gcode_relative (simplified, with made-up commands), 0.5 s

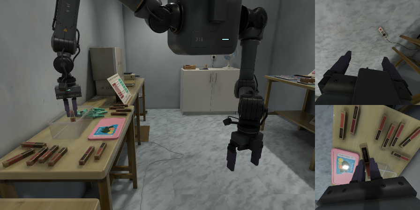R 28 -640 154, 0 -1 -100, 19 -98 0, 18. L 391 -38 14, 0 0 -100, 0 -100 0, 94. Base. Camera 836 -485 408, -92 27 -29, 28 96 -1

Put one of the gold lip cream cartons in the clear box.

T1 G91 G1 X-91.2 Y-30.7 Z-14.9 A0.3 B0.0 C49.7 S12.2
